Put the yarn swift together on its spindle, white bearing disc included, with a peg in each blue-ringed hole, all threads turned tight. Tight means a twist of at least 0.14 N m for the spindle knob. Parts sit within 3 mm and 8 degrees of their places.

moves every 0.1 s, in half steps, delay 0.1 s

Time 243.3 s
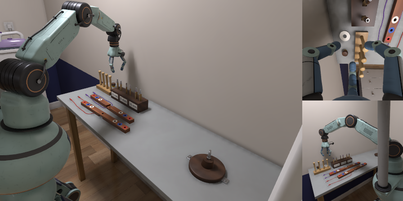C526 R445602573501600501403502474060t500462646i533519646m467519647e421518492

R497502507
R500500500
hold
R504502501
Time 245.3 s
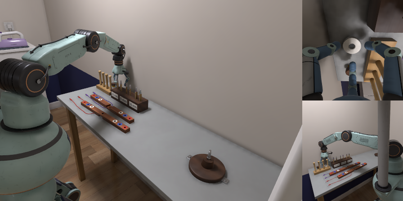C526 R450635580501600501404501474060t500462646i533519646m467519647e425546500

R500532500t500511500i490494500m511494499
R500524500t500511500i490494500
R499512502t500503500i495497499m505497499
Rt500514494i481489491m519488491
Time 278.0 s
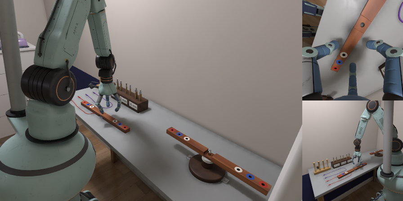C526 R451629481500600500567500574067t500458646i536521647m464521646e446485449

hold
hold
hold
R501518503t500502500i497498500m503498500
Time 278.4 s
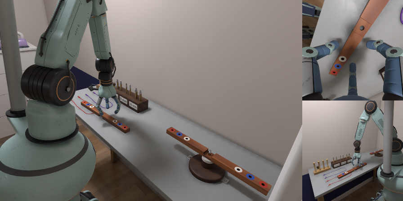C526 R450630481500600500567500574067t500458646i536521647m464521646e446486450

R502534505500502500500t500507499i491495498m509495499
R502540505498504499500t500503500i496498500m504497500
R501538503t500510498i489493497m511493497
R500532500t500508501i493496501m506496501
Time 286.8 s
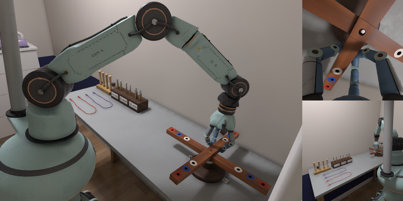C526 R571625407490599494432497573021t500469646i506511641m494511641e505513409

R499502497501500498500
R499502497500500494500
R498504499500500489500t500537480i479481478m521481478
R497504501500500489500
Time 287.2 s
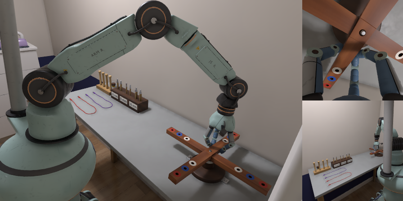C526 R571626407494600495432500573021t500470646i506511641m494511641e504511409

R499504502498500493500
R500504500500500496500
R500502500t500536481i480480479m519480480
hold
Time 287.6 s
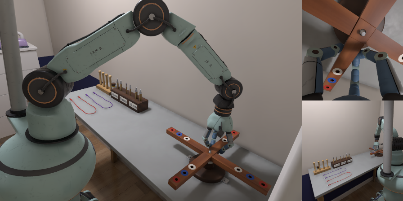C526 R571626407498600495432503574021t500470646i506512641m495512640e503510409

hold
R500502500t500520493i488489491m511490491
Rt500499500i499500500m501500500
Rt500498500i502501500m498501500
Rt500496500i503502500m497502500
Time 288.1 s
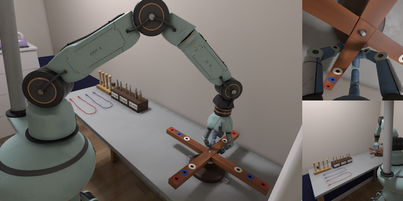C526 R571627407498600495432503573023t500470646i506512641m494513641e503510409

R500500500t500491500i515506502m485506502
Rt500490500i518507504m483507504
Rt500495500i519504504m482504504
R500500500t500502500i515505503m487501503
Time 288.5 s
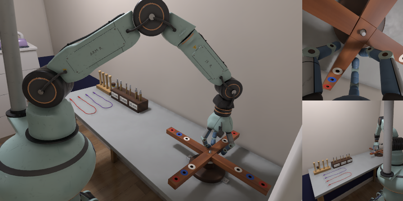C526 R571626407498600495432503574047t500459646i518518644m480519644e503510409

R502500501t500505500i514503503m491501502
R505502504i514502503m493499502
R509502506i513500502m494498501
R512502509i511499501m495497501
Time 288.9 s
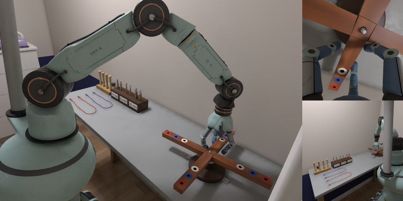C526 R572626408498600495432503574056t500463646i529520646m471521646e503510410

R513500510i509498501m495496501
R513498510m497497501
R513496510i502499500
R510498508i494500499m502500499
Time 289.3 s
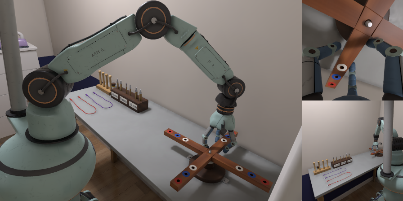C526 R575626410498600495432503574064t500464646i540518648m465517648e505513411

Ri492500499m504501499
R501500503
hold
hold
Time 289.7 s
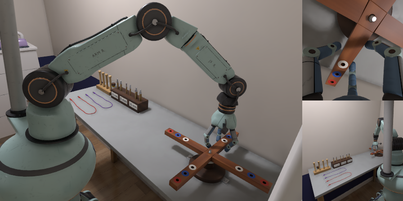C526 R576626411498600495432503574058t500464646i533519647m468518647e505513411

hold
R500480500
R500458500
R500440500
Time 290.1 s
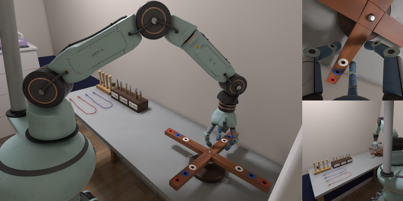C526 R576621411499600495432503574058t500464646i532518647m468518647e504511411

R500434500
R500442500
R500458500
R500478500
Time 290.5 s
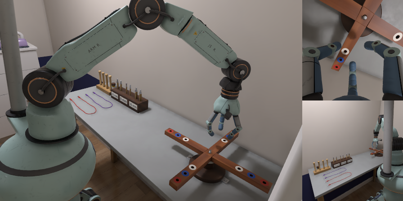C526 R575610411499600495432503573058t500464646i532518647m468518647e500506411

hold
hold
hold
B501504500
B504511500
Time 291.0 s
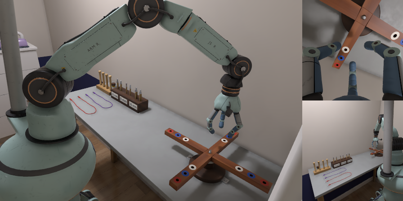C526 R575608411498600495432503574058t500464646i532518647m468518647e499505411

R499498502 B507518500
B509524500
B510529500
B511532500
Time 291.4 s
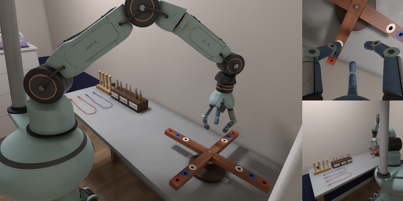C526 R571608421498600495432503574058t500464646i532518647m468518647e495505420

B512533501
B512532501
B511529500
B510526500
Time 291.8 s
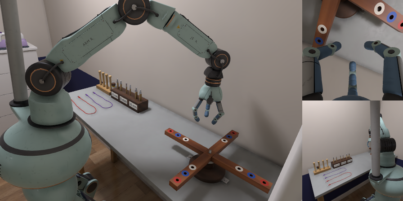C526 R564608435498600494432503573058t500464646i532518647m468518647e488505434

B507520500
B505514500
B502507500
hold
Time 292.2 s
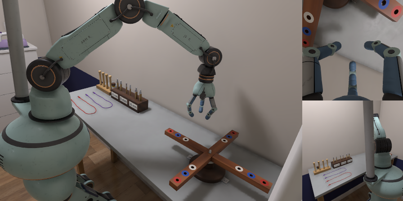C526 R561608441499600494432503573058t500464646i532518647m468518647e485505440

hold
hold
hold
hold
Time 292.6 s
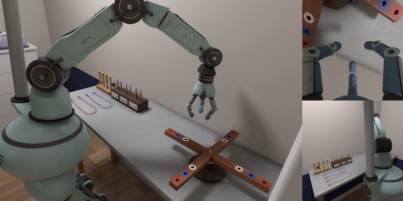C526 R561608441498600495432503573058t500464646i532518647m468518647e485505440

hold
hold
R485484511500498500500t500501500i498499500m501499500
R464470526500494500500t500508498i488493497m512493497
R439472545500490500500t500504500i496498500m504498500
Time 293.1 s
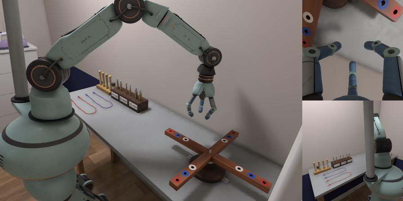C526 R559606443499600495431503573056t500464646i531518647m469518647e482501441

R423482558500488500500t500510498i488493496m512493496
R415488563500486500500t500520493i477487488m523487488
R412494564502486501500t500498501i503502501m497502501
R412498564502486501500
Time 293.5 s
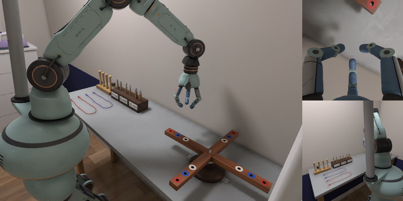C526 R542602455500600495425504566017t500481642i513507640m487507640e469490447

R413500567502486501500
R414500569502486501500
R417500568500486500500
R419500569500486500500
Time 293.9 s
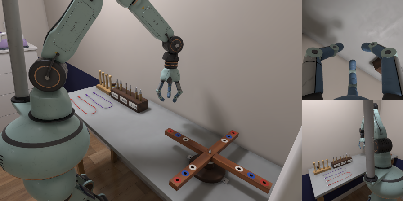C526 R523602470501600495418503557047t500468646i527516646m473516646e458483452

R421500574502486501500
R422500577502486501500
R424500577502486501500
R426500578502486501500
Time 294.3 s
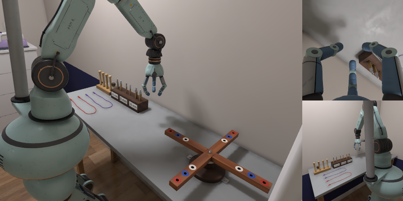C526 R508602484502600496413504549048t500468646i528516646m473516646e451481455

R427500581502486501500
R429502582502486501500
R433502583502486501500
R435500584501486503500
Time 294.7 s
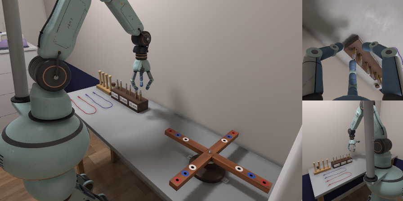C526 R490602505503600497408504538048t500468646i528516646m473516646e443480462

R434500586501486503500
R435500588504486501500
R438500587504486501500
R439500588502486501500
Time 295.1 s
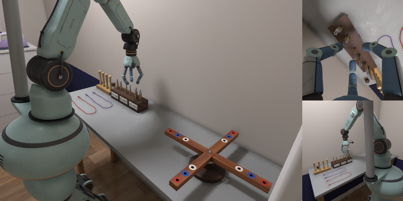C526 R475602524503600498404503528048t500468646i528516646m473516646e439482470

R442500591502486501500
R442502593502486501500
R442502591502486501500
R444500592502486501500
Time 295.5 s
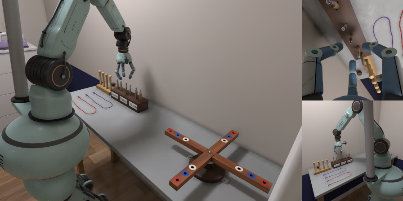C526 R462602544503600498402503518048t500468646i528516646m473516646e435488481

R446500593504486501500
R447500595504486500500
R450500594503486499500
R449500596502486501500
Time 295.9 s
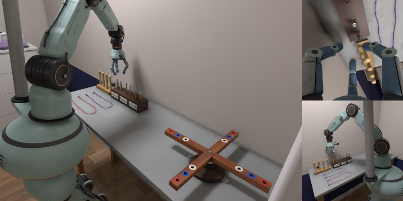C526 R452602562503600500400503509048t500468646i528516646m473516646e432494490

R449502596502486501500
R451502597502486501500
R454506596502486501500
R463530578504486501500
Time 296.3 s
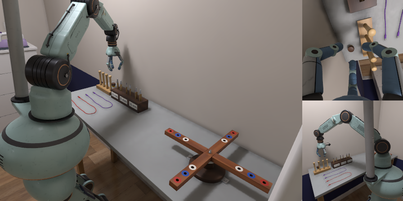C526 R441603583503600500400503498048t500468646i528516646m473516646e427507503

R473558556504486500500
R487582533503488499500
R497594514502490501500
R501582503502494501500
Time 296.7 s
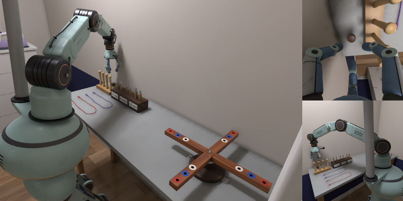C526 R434617596503600501401503487048t500468646i528516646m473516646e424526514

R500560500
R500532500
hold
hold
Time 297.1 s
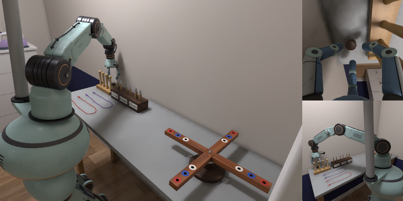C526 R434628596503600502401503485048t500468646i528516646m473516646e424530516

hold
hold
R503516503
R504532506
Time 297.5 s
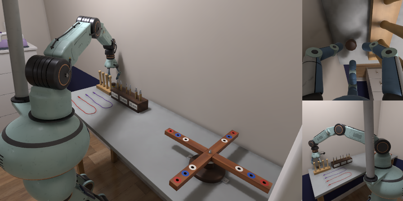C526 R434629597503600502401503485048t500468646i528516646m473516646e425531516

R504540506499500502500
R502540505t500505500i495497500m505497500
R501534503t500511500i490494500m510494500
R500524500t500512500i490494500m510494500
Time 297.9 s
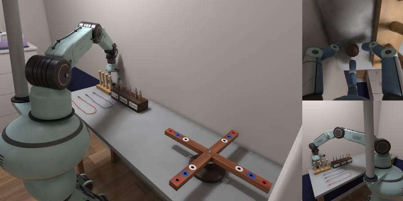C526 R435637598502600502401502485039t500473646i524514647m476514647e425538518

R500512500t500506500i495497500m505497500
R500504500t500509496i488493494m512493494
Rt500521488i474485482m527484482
Rt500531480i463478469m538478468
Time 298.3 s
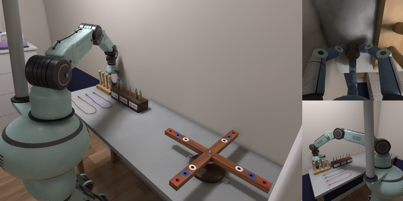C526 R435639598502600502401502485027t500479646i518511646m481511646e425539518

Rt500529482i465480473m535479472
Rt500522488i472483481m529483480
Rt500521489i474484483m527483482
hold
R500494500t500521489
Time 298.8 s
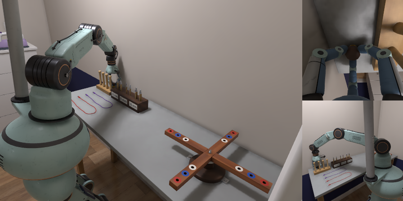C526 R435639598502600502401502485026t500479645i518511645m482511645e425539518

R500486500
R500474500
R500464500
R500462500
